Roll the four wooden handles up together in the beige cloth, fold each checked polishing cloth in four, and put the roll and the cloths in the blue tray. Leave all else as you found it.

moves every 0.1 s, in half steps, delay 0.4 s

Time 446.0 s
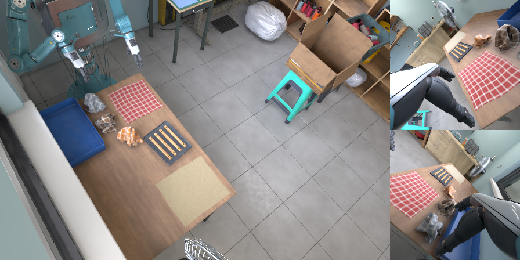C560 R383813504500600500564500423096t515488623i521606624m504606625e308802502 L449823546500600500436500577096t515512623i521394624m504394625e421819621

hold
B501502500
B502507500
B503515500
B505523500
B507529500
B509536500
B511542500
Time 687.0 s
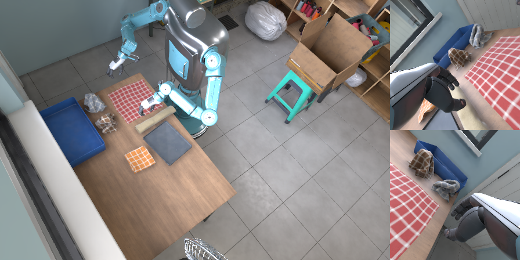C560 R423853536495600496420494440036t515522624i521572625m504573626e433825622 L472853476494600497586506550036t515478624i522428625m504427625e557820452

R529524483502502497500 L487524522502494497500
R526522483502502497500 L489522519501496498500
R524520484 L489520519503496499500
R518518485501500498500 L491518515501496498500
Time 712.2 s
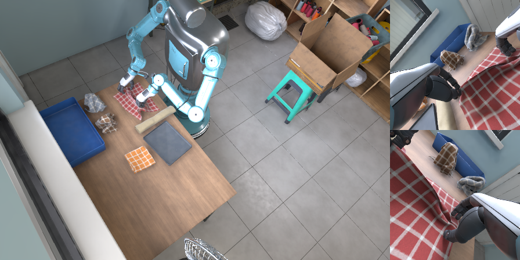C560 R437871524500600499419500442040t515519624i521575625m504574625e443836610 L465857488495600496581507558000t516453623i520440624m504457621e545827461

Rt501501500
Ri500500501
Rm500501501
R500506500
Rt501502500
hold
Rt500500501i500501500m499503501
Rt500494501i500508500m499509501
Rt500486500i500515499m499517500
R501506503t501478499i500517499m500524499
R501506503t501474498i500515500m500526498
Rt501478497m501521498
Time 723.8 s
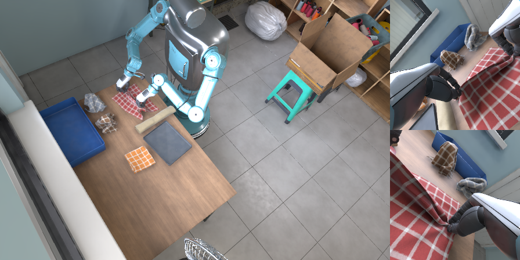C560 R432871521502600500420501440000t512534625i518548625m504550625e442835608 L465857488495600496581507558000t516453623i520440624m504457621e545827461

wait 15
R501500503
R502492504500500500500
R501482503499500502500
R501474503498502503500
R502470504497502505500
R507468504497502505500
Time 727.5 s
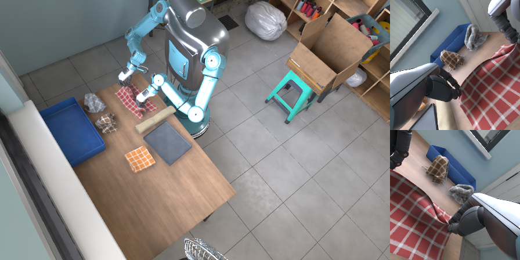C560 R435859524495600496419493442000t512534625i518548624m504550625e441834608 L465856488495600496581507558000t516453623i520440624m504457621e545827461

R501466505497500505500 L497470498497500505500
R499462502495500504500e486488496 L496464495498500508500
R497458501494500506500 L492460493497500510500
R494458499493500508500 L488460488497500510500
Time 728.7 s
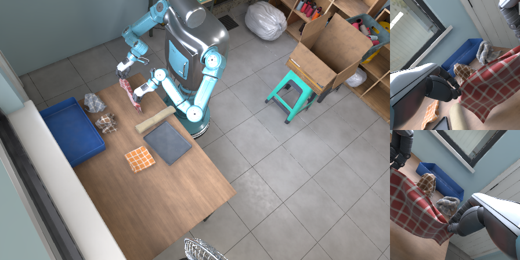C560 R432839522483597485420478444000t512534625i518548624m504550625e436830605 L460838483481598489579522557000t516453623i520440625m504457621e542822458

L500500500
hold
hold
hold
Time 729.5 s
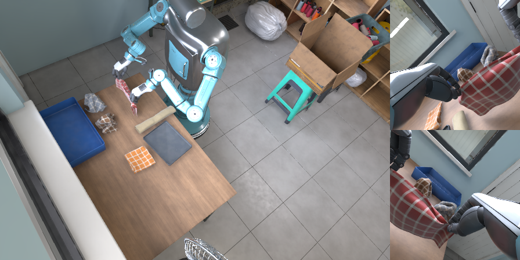C560 R428836520481597482421475444000t512534625i518548624m504550625e435829605 L457836481477597488579526556000t516453623i520440625m504456621e541821456

hold
hold
hold
hold
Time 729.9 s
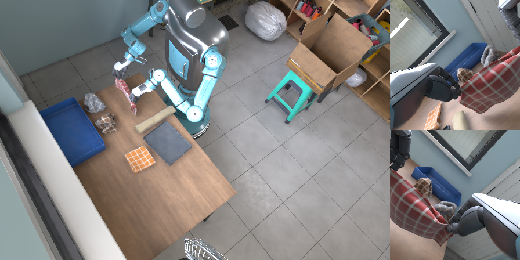C560 R428836520481597482421475444000t512534625i518548624m504550625e435829605 L457836481477597488579526556000t516453623i520440625m504456621e541821456

hold
hold
hold
hold
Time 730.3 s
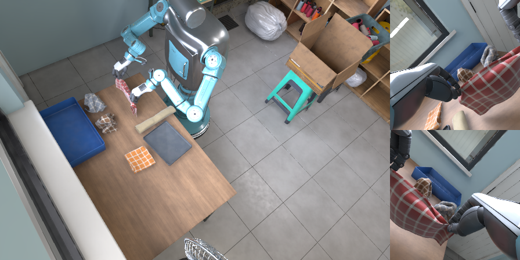C560 R428836520481597482421475444000t512534625i518548624m504550625e435829605 L457836481477597488579526556000t515453623i520440625m504456621e541821457

hold
hold
hold
hold
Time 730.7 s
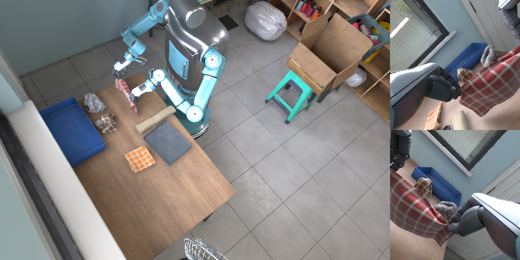C560 R428836520481597482421475444000t512534625i518548624m504550625e435829605 L457836481477597488579526556000t515453623i520440625m504456621e541821457

hold
hold
hold
hold
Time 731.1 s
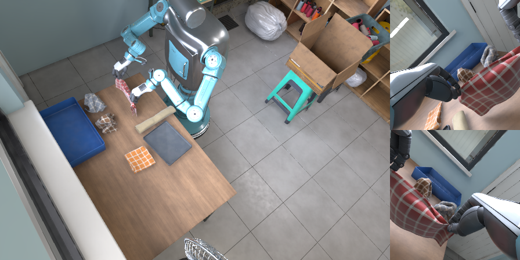C560 R428836520481597482421475444000t512534625i518548624m504550625e435829605 L457836481477597488579526556000t515453623i520440625m504456621e541821456

hold
hold
hold
hold
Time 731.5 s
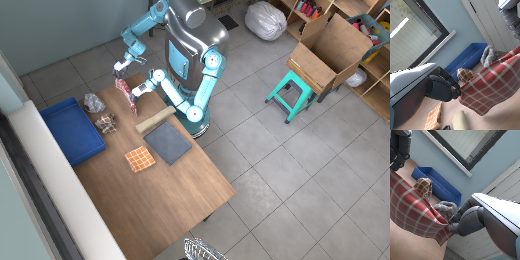C560 R428836520481597482421475444000t512534625i518548624m504550625e435829605 L457836481477597488579526556000t515453623i520440625m504456621e541821456

hold
hold
hold
hold
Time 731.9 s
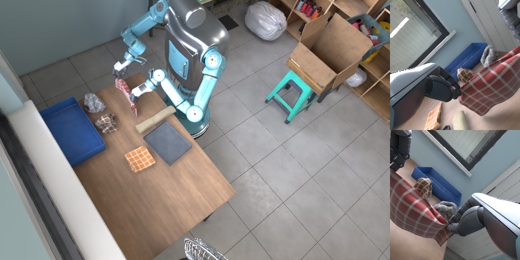C560 R428836520481597482421475444000t512534625i518548624m504550625e435829605 L457836481477597488579526556000t515453623i520440624m504457621e541821456

hold
hold
hold
hold
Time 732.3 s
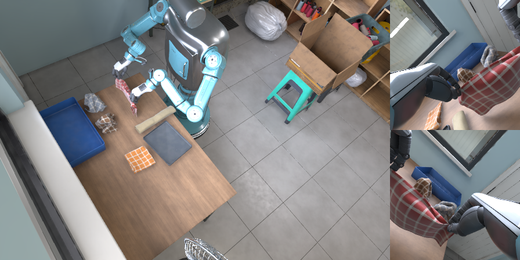C560 R428836520481597482421475444000t512534625i518548624m504550625e435829605 L457836481477597488579526556000t515453623i520440624m504457621e541821456

hold
hold
hold
hold
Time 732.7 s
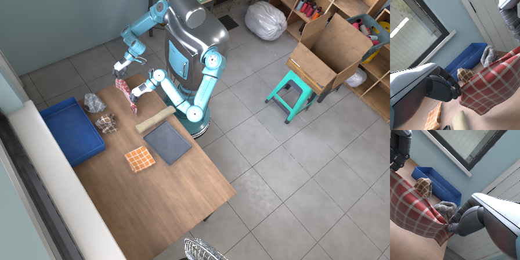C560 R428836520481597482421475444000t512534625i518548624m504550625e435829605 L457836481477597488579526556000t515453623i520440624m504457621e541821456

hold
hold
hold
hold
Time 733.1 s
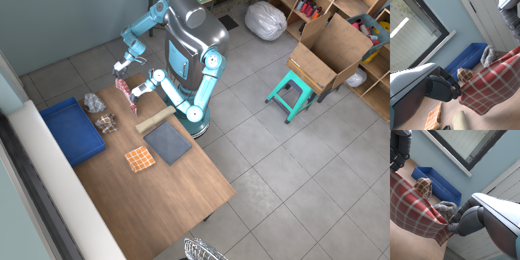C560 R428836520481597482421475444000t512534625i518548624m504550625e435829605 L457836481477597488579526556000t515453623i520440624m504457621e541821456

hold
hold
hold
hold
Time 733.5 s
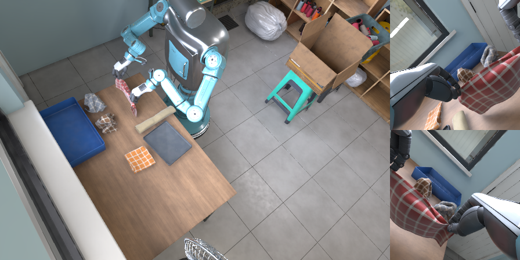C560 R428836520481597482421475444000t512534625i518548624m504550625e435829605 L457836481477597488579526556000t515453623i520440625m504457621e541821456

hold
hold
hold
hold
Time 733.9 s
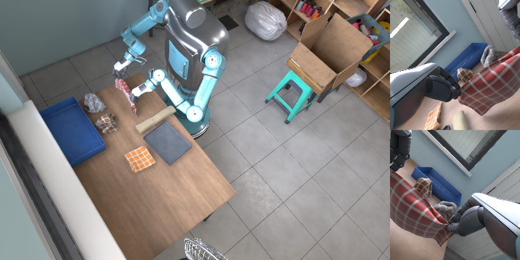C560 R428836520481597482421475444000t512534625i518548624m504550625e435829605 L457836481477597488579526556000t515453623i520440625m504457621e541821456

hold
hold
hold
hold
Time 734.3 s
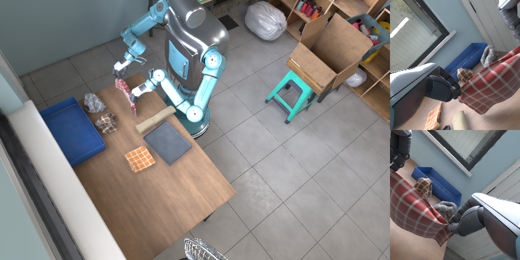C560 R428836520481597482421475444000t512534625i518548624m504550625e435829605 L457836481477597488579526556000t515453623i520440625m504457621e541821456

hold
hold
hold
hold
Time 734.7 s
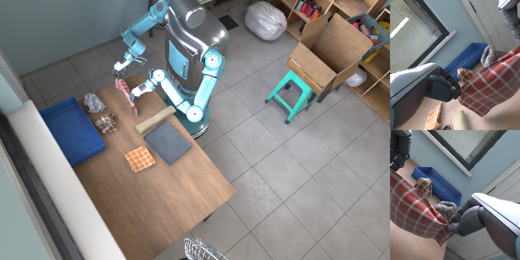C560 R428836520481597482421475444000t512534625i518548624m504550625e435829605 L457836481477597488579526556000t515453623i520440625m504457621e541821456

hold
hold
hold
hold
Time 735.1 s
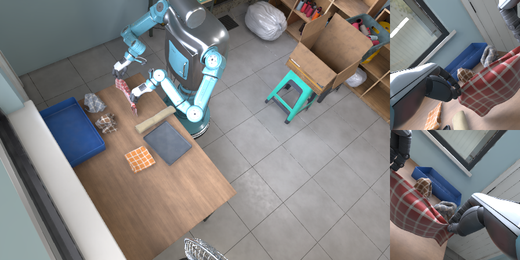C560 R428836520481597482421475444000t512534625i518548624m504550625e435829605 L457836481477597488579526556000t515453623i520440625m504457621e541821457

hold
hold
R492502493496500502500 L491500495499500502500
R486506489495500504500 L486500489499500506500
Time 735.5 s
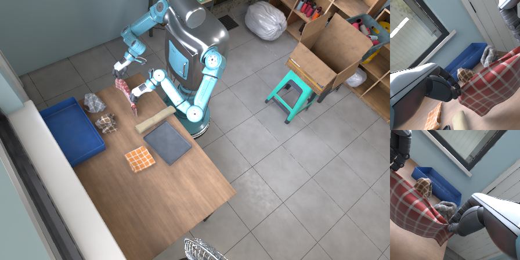C560 R428836520481597482421475444000t512534625i518548624m504550625e435829605 L457836481477597488579526556000t515453623i520440625m504457621e541821456

R482508487495498504500 L482502487499500506500
R482508487495498504500 L485502486499500506500
R482510487493500503500 L484502488499500506500
R482512487493500503500 L484502488498500508500
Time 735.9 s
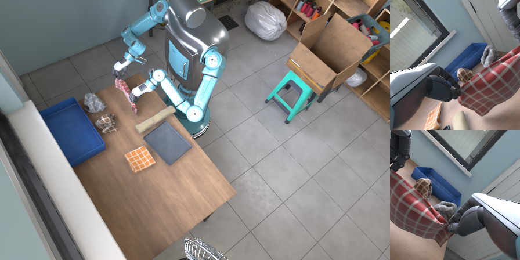C560 R427837519480596481421473444000t512534625i518548624m504550625e435829605 L456836480476596487579527556000t515453623i520440625m504457621e541821456

R482514487492500505500 L484504488498502508500
R482518487494498506500 L485506486498502508500
R481522486494498506500e501500510 L485508486498500508500
R481526486493500508500e502502508 L484512488495500509500i500516494
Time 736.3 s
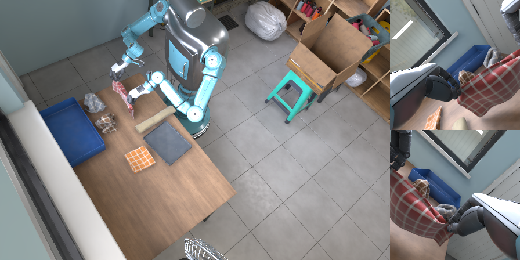C560 R423839516478595477422469445000t512534625i518548624m504550625e436829607 L452836477472595486577531555000t515453623i520440625m504457621e542821456

R487530490492500509500 L488518493492500509500
R496534495494500510500 L496522495494500510500t502480490
R505532503494500510500 L509528505494500510500
R513532510492500509500 L519534514495500509500
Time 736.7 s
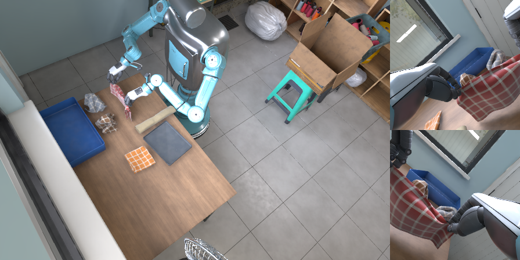C560 R419843513474593473424463446000t512534625i518548624m504550625e436830608 L448837474466593485576537554000t515453623i520440625m504456621e543822457

R518528513493500508500 L526532523495500509500e528518508
R519524514494500506500m501493496 L529528522494500506500
R520520517496500507500 L529526522494500506500
R522522518497500505500 L529528522497500505500
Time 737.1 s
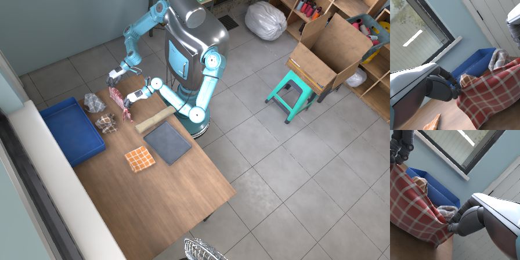C560 R418849512468589469427455448000t512534625i518548624m504550625e440833612 L448843474460589480573545552000t517452623i522440625m504456621e548826459

R522522518497500505500 L529528525497500505500
R523520516497500505500 L529528522497500505500
R523520516497500505500 L527528521497500505500
R523520516497500505500e512504519 L525526520497500505500
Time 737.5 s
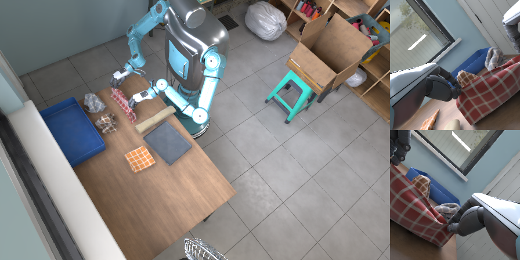C560 R422854515463586465430450450000t512534625i518548624m505550625e444836617 L454849479455586477571550550000t517452623i522440625m504456621e554830461

R520520517497500505500 L525526520495500504500
R518520516497500505500 L524526519495500504500
R518520516498500503500 L522526518e516508508
R518518513496500502500 L521524515498500503500e515506507
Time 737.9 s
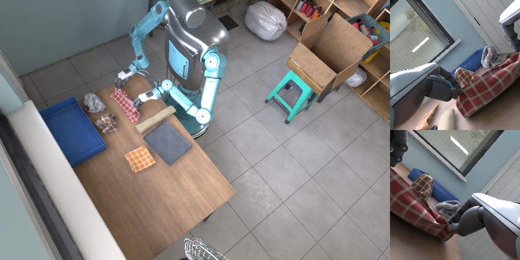C560 R427859519460584463432446451000t512534625i518548624m505550625e448838621 L460855483452584475568554549000t516452623i522441625m504456621e560834464

R518516513496500502500 L519522514498500503500
R518514513498500503500 L519522514498500503500
R518512513498500503500 L519520514498500503500
R516512512 L518516513
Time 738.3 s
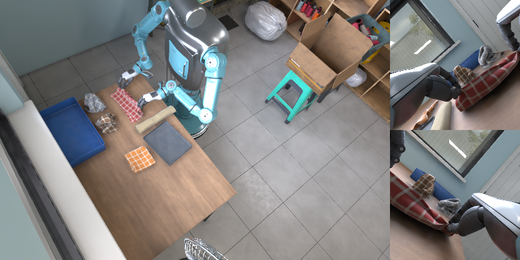C560 R431863522458582461433443452000t512534625i518548624m505550625e451839625 L465860487450582473567557548000t516452623i522441625m504456621e564836466

R516510512499500502500 L518516513499500502500
R514510511498500503500 L516516512498500503500
R514510511 L515514514
R513508510499500502500 L513512513499500502500
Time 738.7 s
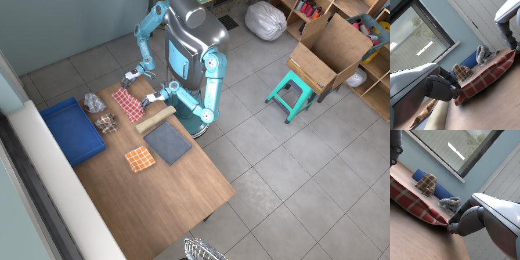C560 R435866525456580459435440453000t512534625i518548624m505550625e454840628 L469864490447580472565560547000t516452623i522441625m504456621e568837468

R509504508 L509508508
hold
hold
hold
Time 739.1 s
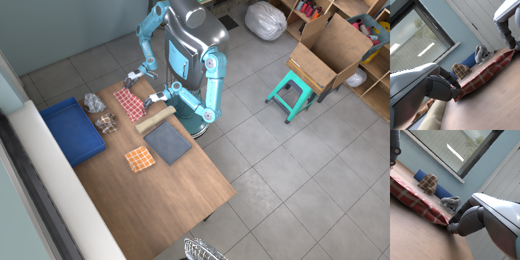C560 R438868527454579459436439454000t512534625i518548624m505550625e456841630 L472867493446579471564561546000t516452623i522441625m504456621e570839470

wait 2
L495500497
L491500495
L490500494
L488500493
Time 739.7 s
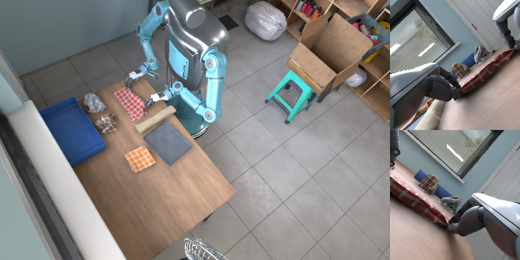C560 R439868528454579458436438454000t512534625i518548624m505550625e456841630 L473868494446579471564561546000t516452623i522441625m504456621e571839471

L486500492e487496494
L486500492e485496493
L486500492498500499500
L487500490
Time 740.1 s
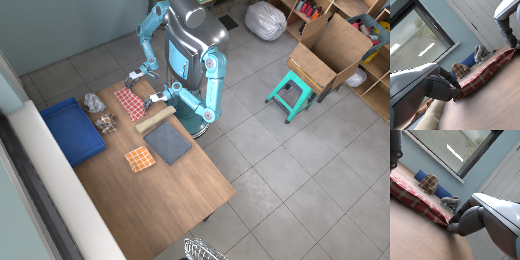C560 R439868528454579458436438454000t512534625i518548624m505550625e456841630 L471868492446579471564561546000t516452623i522441625m504456621e569839470

L490500494
L491500495
hold
hold
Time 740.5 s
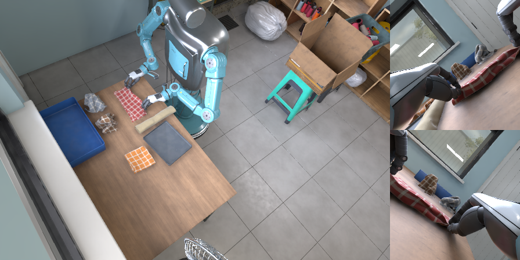C560 R439868528454579458436438454000t512534625i518548624m505550625e456841630 L468868490446579470565561545000t516451622i522441625m504456621e567838469

hold
R497498498 L497492498
R495498497 L493484496501500498500
R494496494501500498500 L492480493502498497500
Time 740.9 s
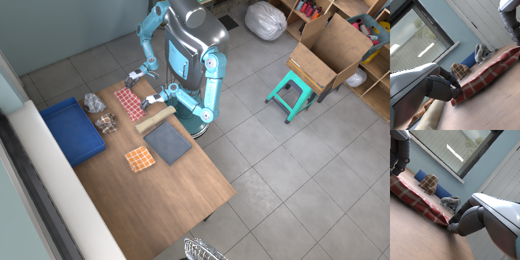C560 R439868528454579458436438454000t512534625i518548624m505550625e456841630 L467868490446579470564561545000t516451623i522441625m504456621e566838469

R494494494 L492480493502500497500
R492492493501502498500 L491478492505500496500
R491492492502502497500 L489476491505500496500
R489492491 L487474490503500495500
R489492491504500498500e486494489 L487472490503500495500
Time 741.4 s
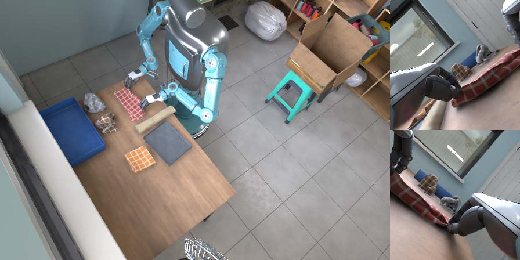C560 R438867527455579459436439454000t512534625i518548624m505550625e456841630 L466865489448580470565560546000t516451622i522441625m504456621e565837468

R487490490504500498500 L486472489505500496500
R484488488502500497500 L482470487506500494500e476486485
R481486486503500495500 L481470486505500491500e473484483
R481484486503500495500 L480470483505500491500e472484485
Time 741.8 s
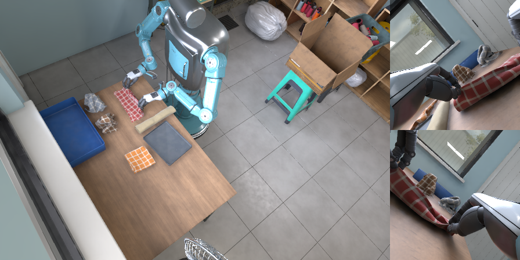C560 R436866526456580460434441454000t512534625i518548624m505550625e454841627 L464860487450582473567556548000t516451622i522441625m504456621e562835466

R481482486503500495500 L480470483504500493500e473484486
R482482484503500495500 L479470485504500493500
R481482486503500495500 L477470484504500493500
R481484489503500495500 L475474483506500494500
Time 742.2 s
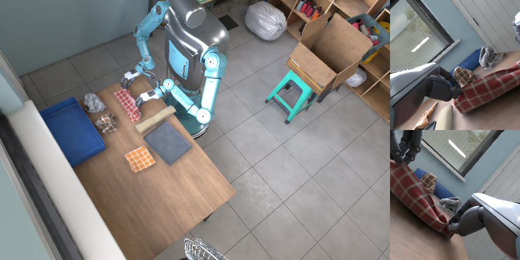C560 R432863523458583462432444452000t512534625i518548624m505550625e451839624 L460853484454586476570551550000t516451622i522441625m504456621e557832463

R484484488505500496500 L477482484506500494500
R486484489504500498500 L478488482503500495500
R485488491502500497500 L477492484502500497500
R486490492 L478494487502500497500
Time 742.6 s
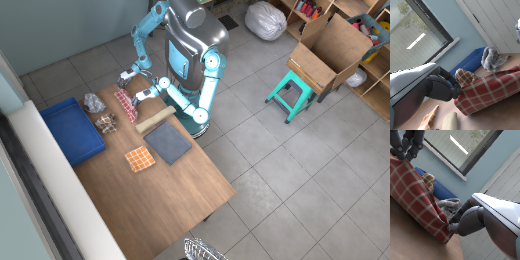C560 R428859520461585464430448451000t512534625i518548624m505550625e448838621 L455847481459589479572546552000t516451622i522441625m504456621e551829460

R489490491501500498500 L479498488
R491490492501500498500 L481498486501500498500
R490492494501500498500 L481500486
R491494495501500498500 L483500490503500499500
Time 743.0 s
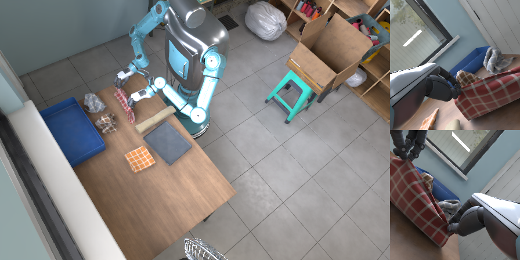C560 R425857518464587466429451450000t512534625i518548624m505550625e445837618 L450845477462591481574542553000t516451622i522441625m504456621e547827460

R495496497501500498500 L490500494
hold
L500500500
hold
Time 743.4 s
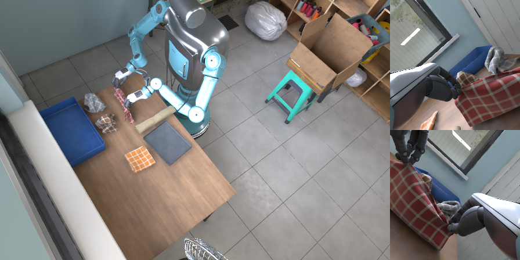C560 R423855516465588467428452449000t512534625i518548624m505550625e444836616 L446845475464591482575540553000t516451622i522441625m504456621e544826460

hold
hold
hold
hold
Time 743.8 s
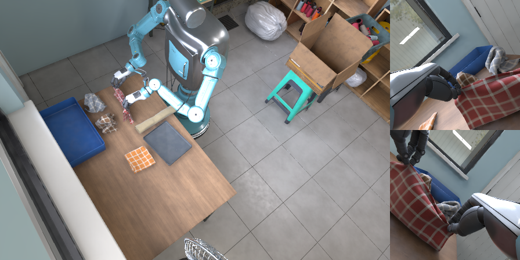C560 R423854516465588467428453449000t512534625i518548624m505550625e444836616 L445845474464592483575540553000t516451622i522441625m504456621e544826460

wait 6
R498502496 L493502496498500499500e495494497
R494502494499498502500 L486506492e492494498
R496504495 L488512493499500502500e496500502
R498508499498500503500 L495514497498500503500e504506505
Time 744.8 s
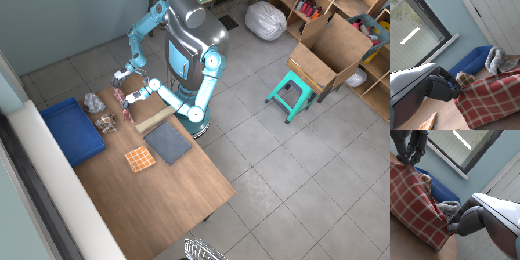C560 R423854516465588467428453449000t512534625i518548624m505550625e444836616 L445845474464592483575540553000t516451622i522441625m504456621e544826460

R503510502498500503500 L502518501494500506500e509510505
R508510507498500503500 L507522504494500506500
R513512510 L511522509497500505500
R514512511499500502500 L514518511497500505500
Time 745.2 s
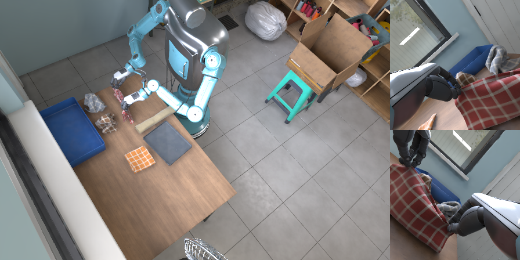C560 R422855515464587466429451449000t512534625i518548624m505550625e444836616 L443847473463591482574541553000t516451622i522441625m504456621e544826460

R514512511498500503500e506500513 L517518515497500505500
R516512512498500503500 L520520517497500505500
R518512513498500503500 L523520516497500505500
R517512515498500503500 L523520516497500505500
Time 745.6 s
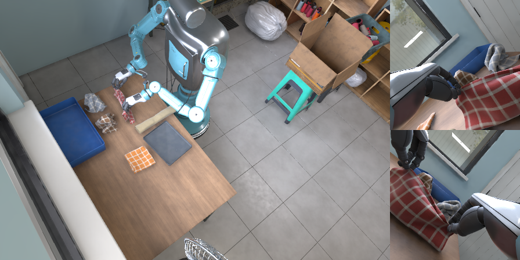C560 R424858517463586465430449450000t512534625i518548624m505550625e446838618 L445851474459589479572546552000t516451622i522441625m504456621e547829461

R517512515498500503500 L523520516497500505500
R518512513498500503500 L523522516495500504500
R519514511496500502500 L523522516494500506500
R518514513495500504500 L521522515496500507500
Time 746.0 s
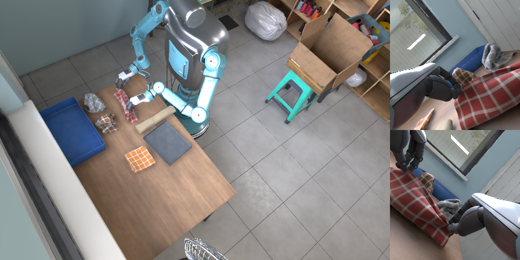C560 R428861520460584463431446451000t512534625i518548624m505550625e448838622 L450856478455586476570550550000t516451622i522441625m504456621e552832463

R518512513497500505500 L521520515497500505500e517508506
R518512513498500503500 L519520514497500505500
R514512511498500503500 L518520513497500505500
R514512511498500503500 L518518513497500505500
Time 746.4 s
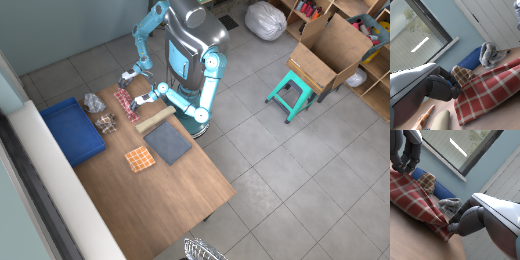C560 R431863522458582461433444452000t512534625i518548624m505550625e451840625 L454860481452584474568554549000t516451622i522441625m504456621e557835466

R513510510498500503500 L518516513
R513508510 L516516512498500503500
R511508509499500502500 L514514511496500502500
R510508506499500502500 L514512508496500502500
